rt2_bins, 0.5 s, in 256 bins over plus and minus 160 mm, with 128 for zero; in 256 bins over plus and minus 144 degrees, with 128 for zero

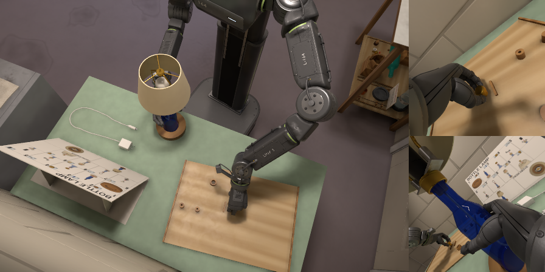R 433 3 131, 24 97 -6, 97 -24 3, 76, tips 12 -5 104, 18 84 106, 3 83 105, -11 84 102, -24 83 89. L 568 370 50, 0 0 -100, -88 -47 0, 17, tips 12 -23 105, 20 -53 106, 6 -51 105, -9 -35 47, -18 -35 43. Base. Camera 789 371 1126, -33 -20 -92, -56 83 2

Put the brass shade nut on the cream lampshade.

0 128 128 128 128 128 128 12 128 128 128 128 128 128 128 128 128 128 128 128 128 128 128 128 128 163 128 128 128 248 128 128 128 128 128 128 128 128 128 128 128 128 128 128 128 128 128 128
